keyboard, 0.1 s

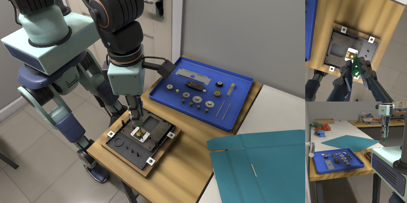R -65 418 320, 0 100 -1, -4 -1 -100, 16. Base. Camera 585, -5 75 65, 100 6 0

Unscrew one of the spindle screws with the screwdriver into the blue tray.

> e13 x16
